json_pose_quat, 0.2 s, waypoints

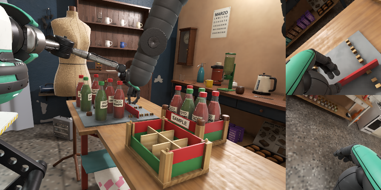R 354 -423 359, 0 1 -100, 94 -35 -1, 96, tips 15 -12 123, 21 106 124, 4 106 125, -13 107 122, -28 104 102. L 561 556 85, -12 -2 -99, -98 -17 13, 13, tips 15 -33 125, 24 -61 126, 6 -61 125, -10 -41 66, -22 -39 59. Base. Camera 262 -520 368, 31 93 -21, 95 -31 6
{"right": {"position": [0.354, -0.423, 0.359], "rotation": [0.005, -0.822, -0.569, -0.001], "gripper": 0.096, "thumb": [0.015, -0.012, 0.123], "index": [0.021, 0.106, 0.124], "middle": [0.004, 0.106, 0.125], "ring": [-0.013, 0.107, 0.122], "little": [-0.028, 0.104, 0.102]}, "left": {"position": [0.561, 0.556, 0.085], "rotation": [0.049, 0.762, -0.644, -0.039], "gripper": 0.013, "thumb": [0.015, -0.033, 0.125], "index": [0.024, -0.061, 0.126], "middle": [0.006, -0.061, 0.125], "ring": [-0.010, -0.041, 0.066], "little": [-0.022, -0.039, 0.059]}, "base": [0.000, 0.000, 0.000]}

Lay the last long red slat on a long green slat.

{"right": {"position": [0.355, -0.424, 0.360], "rotation": [0.002, -0.822, -0.569, -0.005]}, "left": {"position": [0.561, 0.556, 0.050], "rotation": [0.049, 0.763, -0.644, -0.040], "middle": [0.006, -0.062, 0.125], "ring": [-0.010, -0.041, 0.065], "little": [-0.021, -0.039, 0.060]}}
